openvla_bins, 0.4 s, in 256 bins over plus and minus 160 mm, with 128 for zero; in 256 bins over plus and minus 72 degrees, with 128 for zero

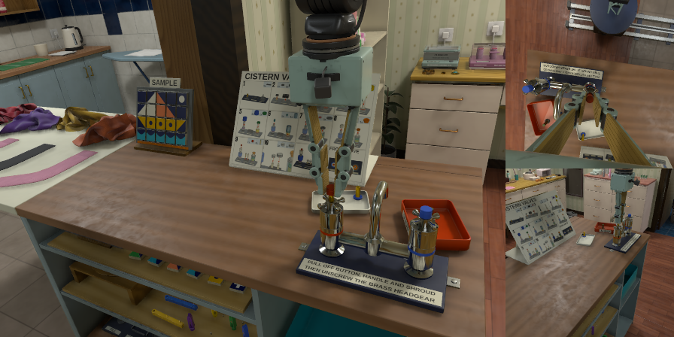R 149 25 712, 10 88 46, -88 -13 45, 18. Camera 1399, -10 -88 -46

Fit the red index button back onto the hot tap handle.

130 144 136 128 128 128 13
